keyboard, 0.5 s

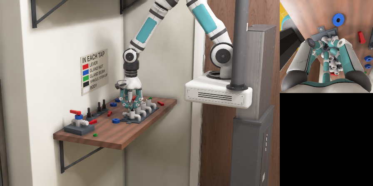R -43 586 2003, -1 100 2, 8 -2 100, 24, tips 0 -20 147, 19 -6 147, 12 16 146, -12 16 146, -19 -6 146. Base. Camera 666, 0 25 97, 100 0 0

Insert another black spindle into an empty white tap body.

> a89 r20 w5 k1
